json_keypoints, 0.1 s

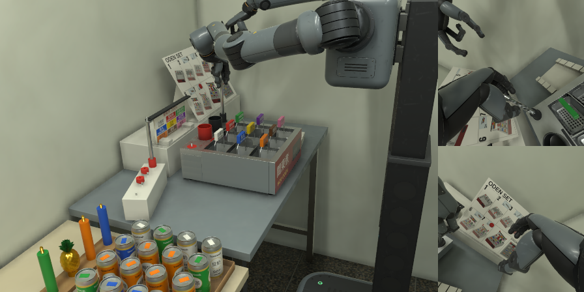R 598 -390 416, -1 -1 -100, 100 -1 -1, 68, tips 16 4 123, 27 89 125, 6 89 125, -13 40 66. L 591 -207 294, 0 -4 -100, 5 100 -4, 28, tips 17 -24 123, 26 -69 124, 6 -67 125, -13 -42 60. Base. Camera -81 1285 741, 39 -83 -40, -91 -40 -5
{"right": {"points": [599.0, -388.5, 535.6, 554.2, -389.3, 415.9, 642.0, -389.9, 415.3], "thumb": [16.4, 4.3, 123.4], "index": [27.4, 88.5, 124.5], "middle": [5.6, 88.8, 124.9], "ring": [-13.1, 40.4, 66.3]}, "left": {"points": [590.5, -201.5, 413.7, 592.3, -183.0, 292.8, 589.8, -230.6, 294.9], "thumb": [17.4, -24.0, 123.2], "index": [25.6, -69.4, 124.3], "middle": [5.6, -67.1, 124.8], "ring": [-13.4, -41.6, 60.0]}, "base": [0.0, 0.0, 0.000]}

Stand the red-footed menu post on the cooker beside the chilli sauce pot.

{"right": {"points": [599.0, -388.5, 535.6, 554.1, -389.3, 415.9, 642.2, -389.9, 415.3], "thumb": [16.6, 3.8, 123.4], "index": [27.5, 87.9, 124.5], "middle": [5.6, 88.4, 124.9], "ring": [-13.3, 40.0, 66.0]}, "left": {"points": [590.5, -201.7, 413.7, 592.4, -182.9, 292.7, 589.8, -231.1, 294.8], "thumb": [16.5, -24.6, 123.6], "index": [25.6, -69.5, 124.7], "middle": [5.6, -68.5, 124.8], "ring": [-13.4, -40.6, 65.5]}}
